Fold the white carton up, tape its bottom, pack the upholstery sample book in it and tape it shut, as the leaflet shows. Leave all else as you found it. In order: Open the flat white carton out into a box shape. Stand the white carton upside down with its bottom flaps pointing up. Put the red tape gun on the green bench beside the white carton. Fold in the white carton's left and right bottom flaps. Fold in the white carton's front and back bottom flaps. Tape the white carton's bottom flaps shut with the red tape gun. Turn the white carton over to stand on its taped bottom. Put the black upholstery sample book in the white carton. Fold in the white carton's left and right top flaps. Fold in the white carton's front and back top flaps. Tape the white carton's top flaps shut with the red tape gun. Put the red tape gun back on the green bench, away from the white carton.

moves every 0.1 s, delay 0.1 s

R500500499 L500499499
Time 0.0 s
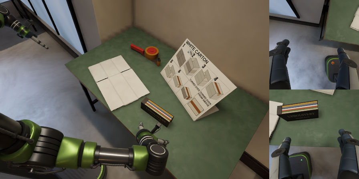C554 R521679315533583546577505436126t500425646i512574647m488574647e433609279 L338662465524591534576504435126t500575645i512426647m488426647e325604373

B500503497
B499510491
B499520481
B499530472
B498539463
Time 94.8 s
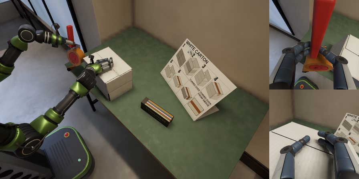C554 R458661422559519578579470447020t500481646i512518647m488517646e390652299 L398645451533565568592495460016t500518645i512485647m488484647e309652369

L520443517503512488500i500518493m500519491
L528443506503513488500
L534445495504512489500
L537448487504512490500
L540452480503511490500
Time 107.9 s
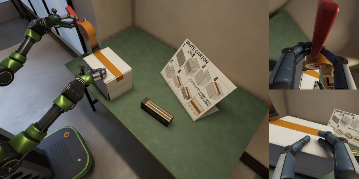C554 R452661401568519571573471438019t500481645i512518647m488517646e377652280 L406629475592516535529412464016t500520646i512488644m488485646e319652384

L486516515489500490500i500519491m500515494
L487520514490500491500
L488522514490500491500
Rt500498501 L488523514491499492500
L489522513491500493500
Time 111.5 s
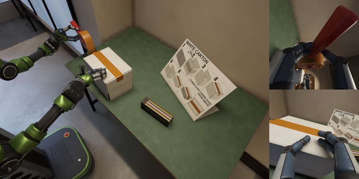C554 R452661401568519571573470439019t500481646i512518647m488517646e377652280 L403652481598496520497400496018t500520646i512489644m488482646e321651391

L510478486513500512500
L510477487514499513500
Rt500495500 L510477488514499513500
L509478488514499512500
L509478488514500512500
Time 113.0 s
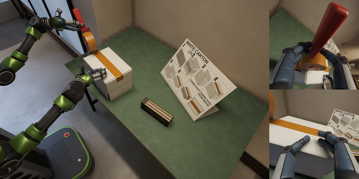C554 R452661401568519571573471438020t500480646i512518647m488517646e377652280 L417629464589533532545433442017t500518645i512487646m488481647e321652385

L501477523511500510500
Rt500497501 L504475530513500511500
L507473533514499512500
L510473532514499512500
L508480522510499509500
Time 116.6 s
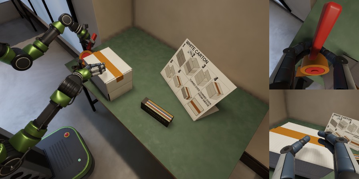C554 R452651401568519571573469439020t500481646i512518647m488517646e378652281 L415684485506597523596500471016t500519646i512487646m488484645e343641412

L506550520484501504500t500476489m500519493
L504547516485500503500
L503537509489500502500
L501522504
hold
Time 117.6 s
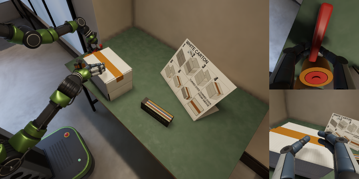C554 R452651401568519571573469439020t500481646i512518647m488517646e378652281 L418704493500600499596499471016t500519645i512487647m488484645e353626430

hold
L499503498t500487495i500508497m500511497
Lt500499500i500501500m500501500
Lt500501500i500499500m500499500
L499503498501499500500t500502500i500497500m500498500
Lt500503500i500496500m500497500
L499501498501500500500t500507500i500490500m500493501
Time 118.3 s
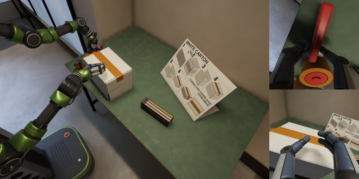C554 R452651401568519571573469439020t500481646i512518647m488517646e378652281 L417705493500600499596500471022t500522646i512484647m488481645e353627429

Lt500515500i500483500m500484501
Lt500511500i500485499m500487501
Lm500492501
hold
L500499499i500499500m500499500
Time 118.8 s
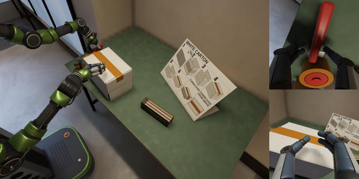C554 R452651401568519571573469439020t500481646i512518647m488517646e378652281 L417705493500600500596500471050t500534646i512467646m488467647e353627429

hold
L500491499
L500475499
L499460499
L499451498
L499457498
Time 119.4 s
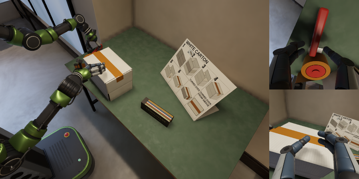C554 R452651401568519571573469439020t500481646i512518647m488517646e378652281 L417694493501600500596499471050t500534646i512467647m488467646e351630427

L499473499
L500489499
hold
hold
hold
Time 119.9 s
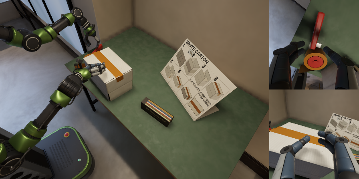C554 R452651401568519571573469439020t500481646i512518647m488517646e378652281 L418688493500600500596500471050t500534646i512467647m488467646e351630427

R499497499 L499497499
R499491499e501492501 L499491499e501491500
R499484499e501484501 L499483499e501483500
R500479499e501478501 L499478499e501477501
R499481498e501480501 L499480498e501479501
R499487498e501487501 L499487498e501486501
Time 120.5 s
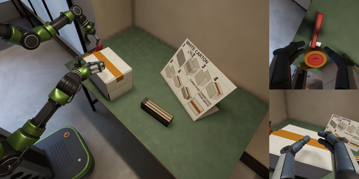C554 R452645401568519571573469439020t500481646i512518647m488517646e378646281 L417682493500600500596500471050t500534646i512467647m488467646e351624427

hold
R500498499 L500498499
hold
hold
hold
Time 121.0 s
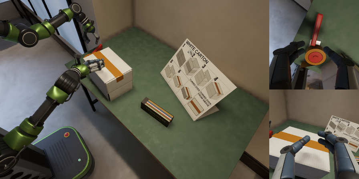C554 R452643401568519571573469439020t500481646i512518647m488517646e378644281 L417680493500600500596500471050t500534646i512467647m488467646e351622427

hold
B504494509
B511484524
B517477535
B516478533
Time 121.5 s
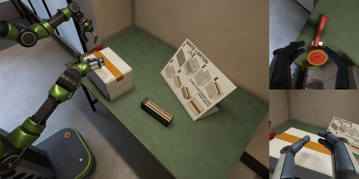C554 R451643405564519574575469442020t500481646i512518647m488517646e382644281 L413680495501600500597499475050t500534646i512467647m488467646e351622426

B510487519
hold
R492497500
hold
hold
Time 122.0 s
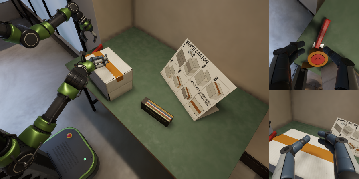C554 R453643408561519577578469446020t500481646i512518647m488517646e391644282 L411680497501600500598499480050t500534646i512467647m488467646e351623425

hold
hold
hold
hold
hold
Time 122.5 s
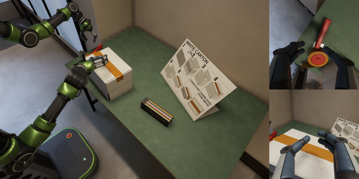C554 R455644408561519577578469446020t500481646i512518647m488517646e392644282 L412680497500600500598500480050t500534646i512467647m488467646e352622425

L498499499
hold
hold
R501502493499498502500t500495500i500505500m500506501 L501488486503508495500t500504500i500496500m500496500
R501504488497497504500t500496500i500504500m500505501 L501477472506516491500
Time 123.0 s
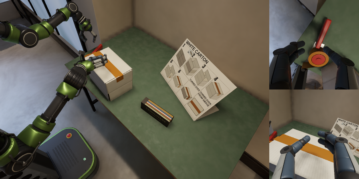C554 R454643409561519577578469446020t500481646i512518647m488517646e392644282 L412680497500600500598499480050t500534646i512467647m488467646e352622425

R501506484496496505500t500491500i500509500m500510500 L500472462509521487500t500506500i500493500m500493500
R500506483496495505500t500497500i500503500m500503500 L500473459509522486500t500503500i500496500m500496500
R501507483497495505500t500491500i500510500m500510500 L500478460509522485500t500507500i500493500m500493500
R502507483498495506500t500497500i500503500m500503500 L501481461510522485500t500504500i500496500m500496500
R502508483499495506500t500490500i500511500m500511500 L501483461510521484500t500508500i500492500m500492500
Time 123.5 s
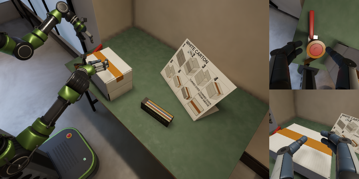C554 R455647401553528580584473454042t500470646i512529647m488529647e389644281 L413669480524597511584485447067t500543646i512458647m488458647e343634410

R502508483500494506500t500497500i500503500m500503500 L501483461511520484500t500504500i500496500m500496500
R501508483500494506500t500490500i500510500m500510500 L500484461511519483500t500508500i500492500m500492500
R501507483501494506500t500497500i500503500m500503500 L500486462511518482500t500504500i500496500m500496500
R501508483501494506500t500490500i500511500m500510500 L500488462512518482500t500508500i500492500m500492500
R502508483502495505500t500497500i500503500m500503500 L501489463512517481500t500504500i500496500m500496500
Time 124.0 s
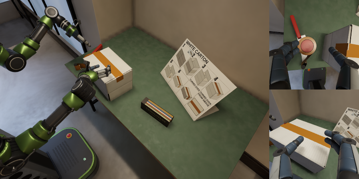C554 R455651394542532585590481462059t500461646i512537647m488537647e386644281 L414662464551584516560479423084t500551646i512450647m488450647e334641395

R502508483503495505500t500490500i500511500m500511500 L501490463512516481500t500508500i500492500m500492500
R502508484505495505500t500497500i500504500m500504500 L501492463512516480500t500504500i500496500m500496500
R501508484505495504500t500489500i500511500m500511500 L500493463513515480500t500507500i500492500m500492500
R501508484505495504500t500496499i500504499m500504499 L500494463513514479500i500495500m500495500
R501507485506496504500t500488499i500511499m500511499 L501495464513513479500t500507500i500493500m500493500
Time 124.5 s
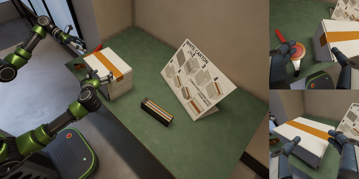C554 R456654388534530589594489467079t500451646i512548647m488547647e384644282 L415659449575564516536481409100t500559646i512442647m488442647e328644384

R501507486507496503500t500495500i500505500m500505500 L501496464513512478500
R501507486507496503500t500488500i500512500m500512500 L501498464513511478500t500507500i500493500m500493500
R501507486507497502500t500497500i500503500m500503500 L501500464513510477500
R501506487507497502500t500491500i500510500m500510500 L501503465513509478500t500506500i500494500m500494500
R501506488507497502500t500488500i500512500m500512500 L501506468513508479500
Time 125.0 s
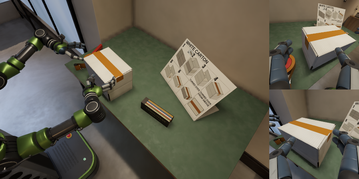C554 R456657382527521594596497473102t500440646i512559647m488559647e382644283 L416657432595530511514494401120t500569646i512432647m488432647e319645368

R500504491505498502500m500512500 L500505478509506486500
R500502495 L500503489m500499500
L500500497501501498500
hold
hold
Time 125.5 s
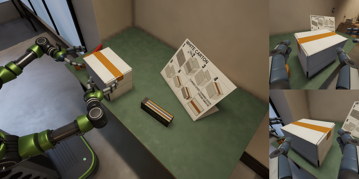C554 R457659380525518595597500474125t500428646i512570647m488571647e383644284 L417658427598517508508500400125t500572646i512430647m488429647e318645365

R499517503t500504500i500496500m500496500 L502518500t500497500i500503500m500504500
R500534506t500503501i500498501m500498501 L506535501500501500500t500498501i500501501m500502501
R500545509500501500500t500506502i500495501m500495501 L509546501t500494502i500504501m500505501
R501544509t500505500i500494500m500494500 L510544502t500494499i500506499m500506499
R501537508t500509499i500490499m500490499 L508537501t500491499i500509499m500510499
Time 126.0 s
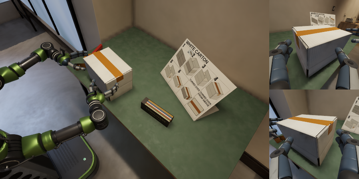C554 R457670382526517595597500474117t500433647i512566648m488567648e384644284 L419670427598517508508500400118t500568647i512433648m488433648e319645368

R501528507t500508498i500491499m500491499 L507528500t500492498i500509499m500509499
R500516504t500509499i500492499m500491499 L504516499t500493500m500505500
Rt500502500i500498500m500498500 L502507499t500497500m500503500
Rt500507501i500494501m500494501 Lt500497500i500502500m500503500
Rt500507500i500494500m500494500 Lm500502500
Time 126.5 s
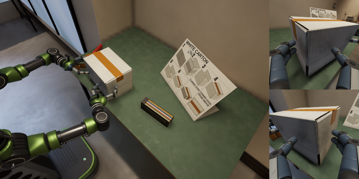C554 R457679385526517595596500473094t500444646i512555647m488555647e388644286 L422679428598517507508500400097t500557646i512443647m488444647e321645371

Rt500511500i500489500m500489500 Lt500494500i500505500m500504500
Rt500510499i500490499m500489499 Lt500494500i500507500m500507500
Rt500511500i500489500m500489500 Lt500489500i500512500m500512500
Rt500511500i500488500m500488500 Lt500489500i500512500m500512500
Rt500512500i500488500m500488500 Lt500489500i500512500m500512500
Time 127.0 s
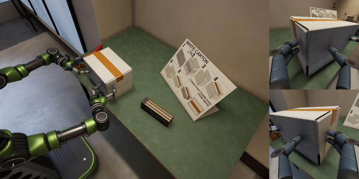C554 R457679385526518595596500474066t500458646i512541647m488541647e388644286 L422679428598518508508500400078t500548646i512452647m488453647e321645371

Rt500504500i500497500m500488500 Lt500488500i500512500m500512500
Rt500501500i500499500m500499500 Lt500488500i500499500m500502500
Rt500505499i500495499m500497499 Lt500498500i500502500m500502500
Rt500506499 Lt500497499i500505499m500504499
Rt500506499i500494499m500496499 Li500507499m500506499
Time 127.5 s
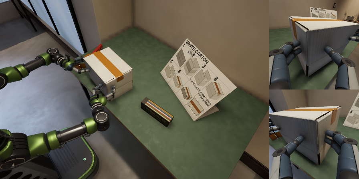C554 R457679385526518595596500474057t500463645i512538647m488536647e388644286 L422679428598518508508500400064t500538646i512456647m488458647e321645371

Ri500494499m500495499 Lt500496499i500509499m500508499
Li500507500
Lm500506500
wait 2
R501486502496500505500 L502486500496500505500
R504473504491500511500 L504473502491500511500
R506464506488499515500 L506464504488500515500
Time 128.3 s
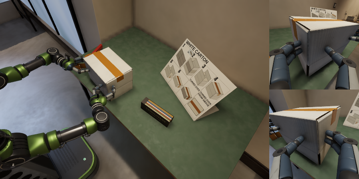C554 R458678385526519595596501473056t500464645i512538646m488535646e388644286 L422679428598519507508499400062t500538645i512458647m488460647e321645371

R507464506487499516500 L507464504486500516500
R508467507486499517500 L507467505486499517500
R509470508486499517500 L507470504486499517500
R509473508486498516500 L507473504487498516500
R509476508486498516500 L507475505487498516500
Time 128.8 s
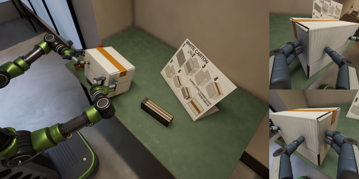C554 R461664388516545588594521472055t500465645i512538646m488535646e396645290 L425664431589545501512479403061t500537645i512458647m488461647e325645376

R509478509486498516500 L508478505486498516500
R510481510486498516500i500493500 L508481506486499516500
R511484511486498516500m500495500 L509484507486499516500
R511488511486498516500 L509487507486499516500
R511491511486498516500 L510491508486498516500
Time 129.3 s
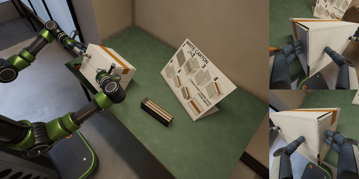C554 R466656392500565576588536469054t500465645i512538647m488535646e411643300 L428656433576565492521463409061t500537645i512458647m488461647e333643387

R511494512485498516500 L510494508485498516500
R511497512485498516500 L510497508485498516500
R511500513485498516500m500495499 L510500509485498516500
R511503513485498516500 L509503509486499516500
R511506514485498516500 L510506509486499515500
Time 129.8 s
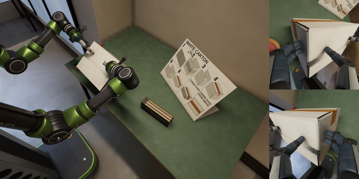C554 R470655396483577562579548462054t500465645i512538647m488535647e423639308 L432655437561577479533452419061t500537645i512458647m488461647e340640396

R511509513485499516500 L511510510485499515500
R511512513485499516500 L511513510485499515500
R512516513485500515500 L512516510485499516500t500498500
R512519513485500515500 L512519511485500516500
R511523513485500515500 L513523511485500516500
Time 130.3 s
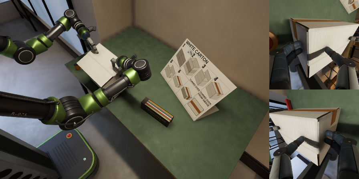C554 R476661402461582541566556450053t500466645i512538647m488535646e440628321 L436661442541582460548444433061t500537645i512458647m488461647e352631410

R510524512486500515500 L512524510486500515500
R506517508490500510500i500494499 L508517506491500510500
hold
L500501499499500501500
hold
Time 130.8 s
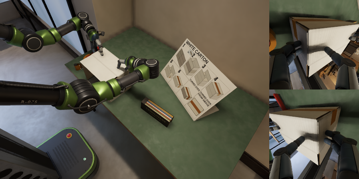C554 R480669405448581528557558442053t500466645i512537647m488534646e449619329 L440669446527580447557442441061t500537645i512458647m488460647e360623418

hold
hold
Rt500501500i500496500m500497500 Li500505500m500504500
Ri500499500m500499500 L500500498t500499500i500502500m500501500
Rt500499500i500501500m500501500 Lt500501500i500499500m500499500
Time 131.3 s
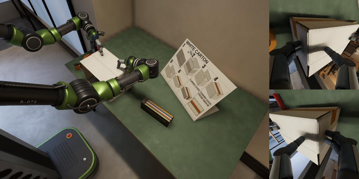C554 R479668405448581528557557441053t500466645i512537647m488534646e449619329 L440669446527580447557442441061t500537645i512458647m488460647e360623419

Rt500498500i500502500m500502500 Lt500502500i500498500m500498500
Rt500496500i500503500m500504500 Lt500504500i500497500m500497500
Rt500495500i500504500m500504500 Lt500505500i500496500m500496500
Rt500488500i500511500m500512500 Lt500510500i500493500m500493500
Rm500509500 Lt500508500m500495500
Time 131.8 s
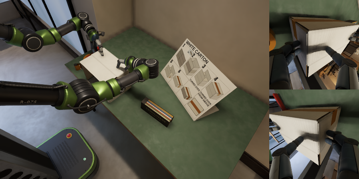C554 R479669405448581528557557441062t500461645i512541647m488538646e449619329 L440669445527580447557442442069t500541645i512454647m488456647e360623418

Ri500505500 Li500499500m500498500
Ri500499500 Li500503500
Rt500496500i500501500m500504500 Lt500505500i500499500m500496500
Rt500488500i500510500m500512500 Lt500513500i500489500m500487500
Rt500484501i500519500m500517501 Lt500518500i500483500m500483500
Rt500480501i500520500m500517501 Lt500517501i500482500m500482500
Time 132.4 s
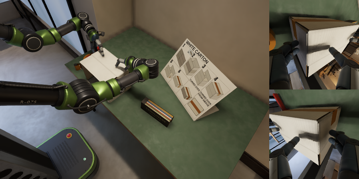C554 R479669405448581528557557441090t500446645i512553647m488553647e449619329 L440669445527580447557442442093t500556645i512446647m488446647e360623418

Rt500486500m500513500 Lt500512500i500487499m500487499
Rm500508499 Lt500507500i500493500
Lm500497500
Li500499500
R499496498 L498496499
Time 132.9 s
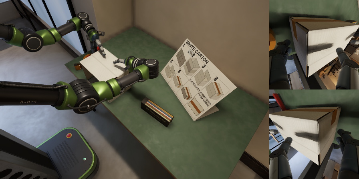C554 R479669405448581528557557441124t500429646i512570647m488570647e449619329 L440669445527580447557442442126t500572646i512429647m488429647e360623418

R497481492 L492480498
R495465485501500499500m500499500 L485465496501499500500t500499500
R491462478503501496500t500504501i500497501m500497501 L479461492504498498500t500496501i500503501m500503501
R487469475504503492500t500503500i500497500m500496500 L475469487508497495500t500497500i500503500m500503500
R482482474506504487500t500503501i500498501m500497501 L473482483513496493500t500497501i500503501m500502501
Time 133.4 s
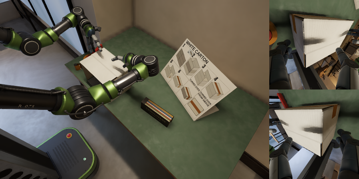C554 R477658399452582531559556442120t500431646i512568647m488568647e443626322 L434658443530582452557444440121t500569646i512431647m488431647e354629413

R480491474508505484500t500507502i500494502m500494502 L473491481516495491500t500493502i500506502m500506502
R479496474509506482500t500503499i500497499m500497499 L474496480517494491500t500496499i500504499m500503499
R479497474509506482500t500502499i500498499m500497499 L474498480518494490500t500498499i500502499m500502499
R479498475509506482500t500500498i500500498 L474498480518494490500t500500498i500501498m500501498
R478498475509506482500t500503499i500497499m500496499 L473498480518494490500t500497499i500503499m500503499
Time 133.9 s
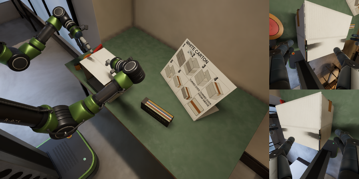C554 R469655389478587545568547443111t500435646i512564647m488562647e424639308 L423655436545586477556453431112t500565646i512436647m488435647e338641394

R479499475509506482500t500504500i500496500m500496500 L474498480518494490500t500496500i500505500m500504500
R479498475509506482500t500505500i500495500m500495500 L474498480518494491500t500495500i500506500m500505500
R479499475509506482500t500505500i500495500m500496500 L475499480518494491500t500495500i500505500m500505500
R480500476509506481500t500505500i500495500m500495500 L475500481518494491500t500495500i500505500m500505500
R481503479509506481500t500505500i500495500m500496500 L478503482518494490500t500495500i500505500m500505500
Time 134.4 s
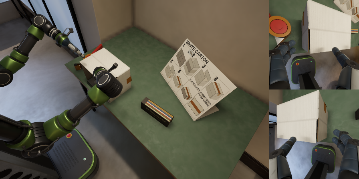C554 R461655378507581558574535442097t500442645i512558647m488556646e401645293 L413655428558582506556465425098t500558645i512444646m488442647e322645373

R483506482509506481500t500503500i500498500 L480506484518494490500t500495500i500506500m500505500
R484510485509506482500t500508501i500494501m500493501 L484510485518494490500t500495500m500505500
R486513488509506482500t500505500i500495500m500495500 L487513487519494490500t500497500i500502500m500502500
R488516491509506481500t500505500m500495500 L491517489519494490500t500492500i500506500m500506500
R490519494509506481500t500504500i500496500m500496500 L494519491519494490500t500495500
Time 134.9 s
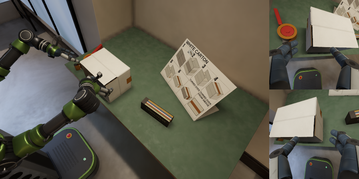C554 R456659372534567566576522439083t500450646i512551647m488549647e379643280 L406659422567567532559478422085t500551645i512449646m488448646e306641352

R492522496510506481500t500504500i500495500m500496500 L496522492518494490500t500495500i500505500m500505500
R493525498510507481500t500504500i500495500m500495500 L498524493518493490500t500496500i500505500m500505500
R494526499509507481500t500504500i500495500m500495500 L498526493518493490500m500505500
R494526499509507481500t500504500i500495500m500495500 L499526493519494490500t500495500i500505500m500505500
R494526499509506481500t500505500i500495500m500495500 L499526494519494490500t500496500i500504500m500505500
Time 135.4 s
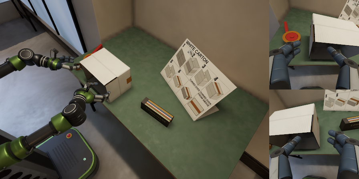C554 R453669372556544570574509434071t500456646i512545647m488543647e368638268 L406669420571544555564490424071t500544645i512457646m488456646e292636344

R495527500509506482500t500505500i500495500m500495500 L500526495518494490500m500502500
R499528503508506483500i500495500 L503528499516494492500t500492499i500507500m500507500
R504530507506505486500t500504500i500497500m500497500 L507531504514495494500t500499500i500501500m500501500
R513530514504503491500t500509498i500493499m500493499 L514531513509497496500t500492500i500506500m500506500
R521528521t500502500i500498500m500498500 L521528520505498498500t500497500i500503500m500503500
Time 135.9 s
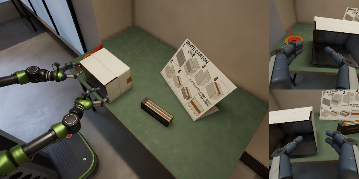C554 R454681374570522568570500429058t500463645i512538647m488537647e372638265 L408681421570522568569499428059t500538645i512462646m488461646e290637351

R525519524t500507499i500494499m500494499 L525518524t500495500i500505500m500505500
R523509523t500504500i500495500m500495500 L524509523t500495500i500505500m500505500
R515502515t500505500 L516502515i500505500m500505500
Rt500504501i500496501m500496501 Lt500495500i500505500m500505500
Rt500504501i500496501m500496501 Lt500495500i500505500m500505500
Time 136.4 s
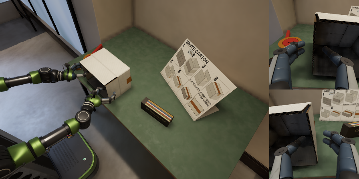C554 R462686382570521569570500429044t500470645i512532646m488530646e380642274 L416686429570521569570500429045t500530645i512469646m488468647e300641356

Rt500504500i500495500m500496500 Li500505500m500505500
Rt500505500i500495500m500495500 Lt500495500i500505500m500505500
Rt500505500i500494500m500494500 Lt500496500i500505500m500505500
Rt500505500i500495500m500495500 Lt500496500i500505500m500505500
Rt500505500i500495500m500495500 Lt500496500i500505500m500505500
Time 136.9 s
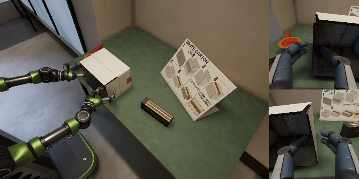C554 R462686382570521569570500429030t500477646i512524647m488523647e380642274 L416686429570521569570500429031t500524645i512476646m488475647e300641356

Rt500505500i500495500m500495500 Lt500496500i500505500m500505500
Rt500505500i500495500m500495500 Lt500496500i500505500m500505500
Rt500505500i500495500m500495500 Lt500496500i500505500m500505500
Rt500505500i500495500m500495500 Lt500496500i500505500m500505500
Rt500505500i500495500m500495500 Lt500496500i500505500m500505500
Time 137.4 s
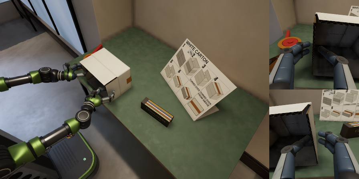C554 R462686382570521569570500429016t500484646i512517647m488517647e380642274 L416686429570521569570500429018t500518645i512483646m488482647e300641356

Rt500505500i500495500m500495500 Lt500496500i500505500m500505500
Rt500505500i500495500m500495500 Lt500496500i500505500m500505500
Rt500505500i500495500m500495500 Lt500496500i500505500m500505500
Rt500505500i500494500m500494500 Lt500496500i500505500m500505500
Rt500505500i500494500m500494500 Lt500496500i500505500m500505500
